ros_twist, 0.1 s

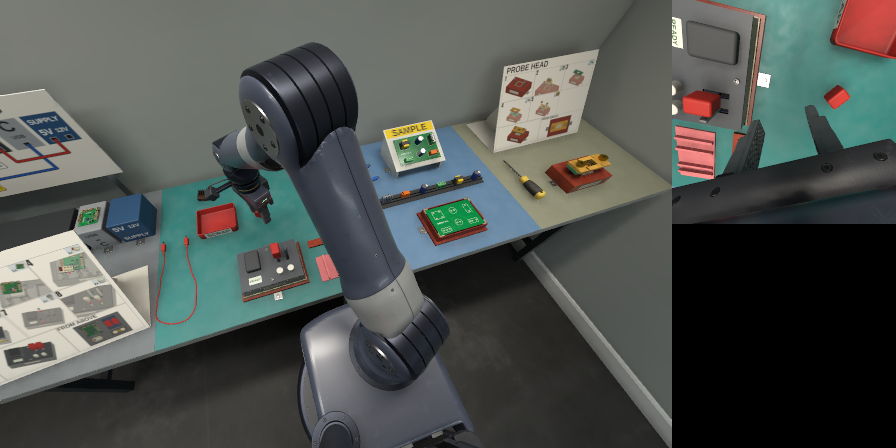R 481 209 127, 0 0 -100, 87 50 0, 49. Base. Head -17 57. Camera 8 134 732, 52 -16 -84, -30 -95 0

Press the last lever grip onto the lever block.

twist: {linear: {x: 0.192, y: 0.030, z: -0.086}, angular: {x: 0.01, y: 0.03, z: 0.96}}
gripper: {position: 0.049}
cmd_vel: {linear: {x: 0.000, y: 0.000}, angular: {z: 0.00}}
head: {pan: 0.00, tilt: 0.00}
